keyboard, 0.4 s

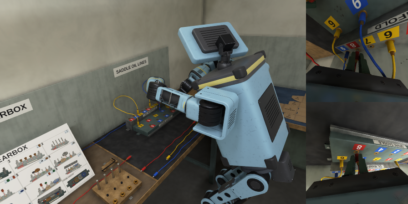R 85 693 1317, -57 82 10, -17 0 -99, 11. L -21 659 1406, -5 80 60, -100 1 -9, 11. Base. Camera 760, -3 44 90, 100 8 0

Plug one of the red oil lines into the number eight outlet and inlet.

R> d2 f17 l2 x11 L> d1 f22 s3 k1 x11
